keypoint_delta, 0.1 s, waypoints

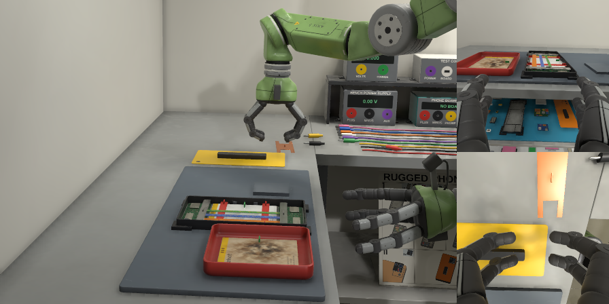R 110 343 1527, -2 100 -1, 100 2 -4, 43, tips 18 -30 131, 18 30 131, -18 30 131, -18 -30 130. L 206 351 1010, -98 17 7, 7 0 100, 126, tips 18 74 147, 18 -74 147, -18 -74 146, -18 74 147. Base. Camera 379, 0 24 97, 100 -1 0

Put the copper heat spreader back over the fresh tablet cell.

R525501578497501503506500502t500500501i500501500m500501500r500500500 L500500500500500500500500500t500500500i500501500m500500500r500499500 B500500500
